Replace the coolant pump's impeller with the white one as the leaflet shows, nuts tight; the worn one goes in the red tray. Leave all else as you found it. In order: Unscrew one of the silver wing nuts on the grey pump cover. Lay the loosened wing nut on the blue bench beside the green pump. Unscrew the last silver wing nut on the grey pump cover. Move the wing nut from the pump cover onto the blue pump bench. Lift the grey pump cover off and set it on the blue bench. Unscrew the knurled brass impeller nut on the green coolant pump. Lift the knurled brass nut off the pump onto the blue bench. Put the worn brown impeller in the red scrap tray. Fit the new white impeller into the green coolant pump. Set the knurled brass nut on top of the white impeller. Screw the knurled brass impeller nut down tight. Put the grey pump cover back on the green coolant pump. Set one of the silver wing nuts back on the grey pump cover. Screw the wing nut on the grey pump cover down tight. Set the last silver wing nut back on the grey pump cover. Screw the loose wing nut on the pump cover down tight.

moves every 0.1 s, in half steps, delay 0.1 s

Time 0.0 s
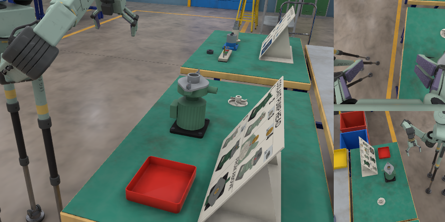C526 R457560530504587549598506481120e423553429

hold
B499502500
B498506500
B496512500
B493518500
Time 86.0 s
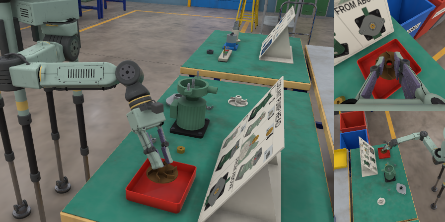C526 R500622426538578449420500440024e388582473

hold
R500518500
R500538500
R500548500
R498546501
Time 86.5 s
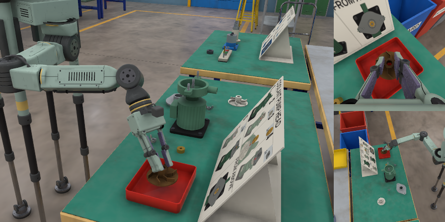C526 R500626426538577449420500440024e388584473

R498534501
R500520500
hold
hold
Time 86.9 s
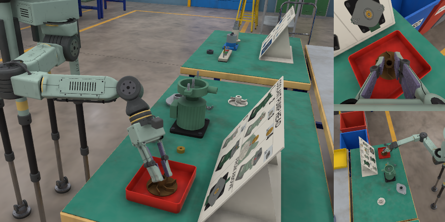C526 R500634426538577449420500440024e387588473

hold
R500502500500500500517
hold
hold
hold
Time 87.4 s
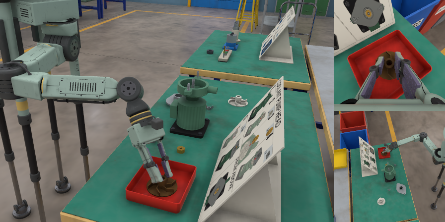C526 R500634426538577449420500440030e387588473

hold
hold
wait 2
R500476500
R500450503
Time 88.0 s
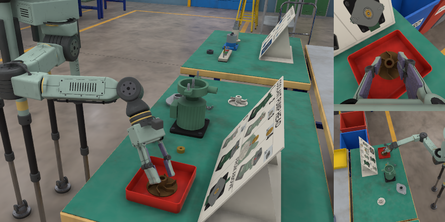C526 R500634426538577449420500440042e387588473

R506418513500498500500
R515398527501496502500
R528392549501492502500
R540402570501488502500
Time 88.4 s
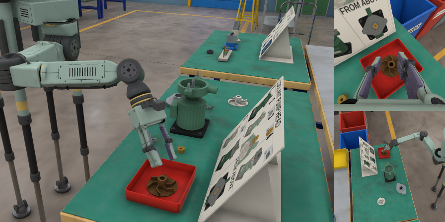C526 R501618429538578450421500439042e388580473

R550416586501486502500
R556426596503482503500
R557440600503480503500
R559446605501480502500
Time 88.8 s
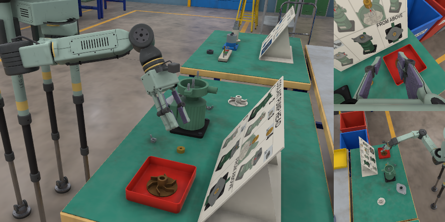C526 R511600446542579455427500431042e396569474

R561454608501482502500
R564462611501480502500
R564470611503480500500
R562474612503480500500
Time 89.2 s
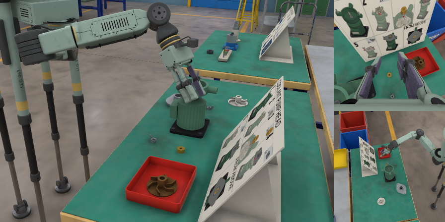C526 R524590469547580462438499421042e409562476

R565478615501480502500
R563484614500482500500
R565490615500480500500
R565496615500480500500
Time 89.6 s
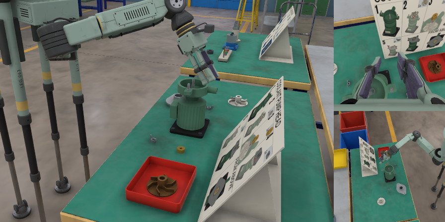C526 R538585493551580470450500414042e424558481

R564500618502480499500
R563506617502480499500
R563512614500480500500
R563518614501480502500
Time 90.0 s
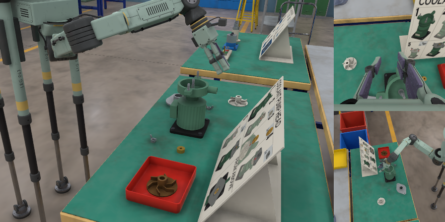C526 R552585517555580478463500407042e441556489

R563526614501482502500
R561536611501482502500
R560546609501480502500
R557556603501480502500
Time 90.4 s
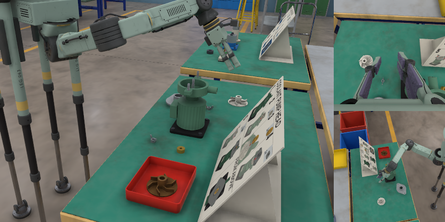C526 R566590541556582486476500403042e458558501

R554570596500480500500
R550586588500482500500
R539600572501484502500
R529604554501488502500
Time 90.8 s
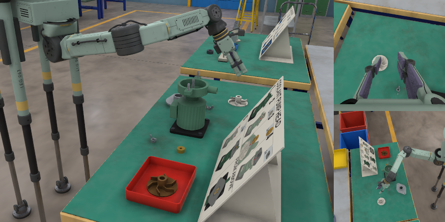C526 R578605562556583494490500401042e471566513

R520596533500492500500
R510578515
R503550503
R500528500
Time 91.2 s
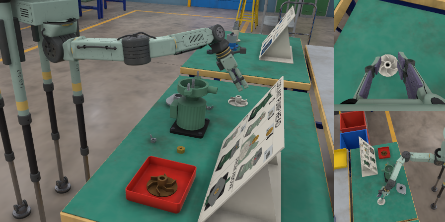C526 R582624570555583497496500400042e476575518

R500510500
R499506498
hold
R500502500
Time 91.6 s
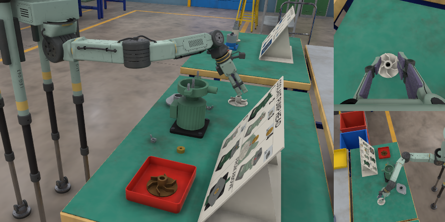C526 R582628570556583497496500400042e476577518

hold
R500502500
hold
hold
hold
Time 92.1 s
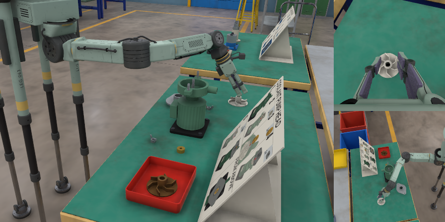C526 R582629570556583497496500400042e476578518

R498500501499508496500
R497502503498518491500
R495506507498528486500
R494510508499534483500
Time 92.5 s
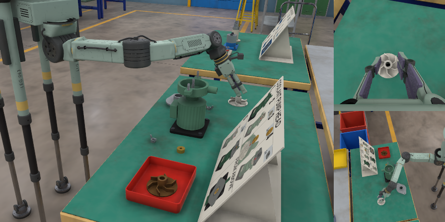C526 R582629570559581492487499401042e476577518

R495520507498528486500
R497528503498516491500
R497524500
R498516501499502498473
